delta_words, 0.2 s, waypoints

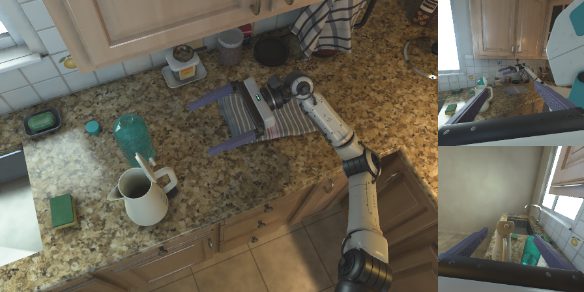R -33 813 449, -91 21 -36, -36 2 93, 128. L 4 718 -95, 10 10 99, 98 -19 -8, 128. Camera 1149, 1 90 44, 100 -1 0

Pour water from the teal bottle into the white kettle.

R left 32 down 35 away 31 tipaway 1 cw 4 tipright 3 L right 0 tipaway 0
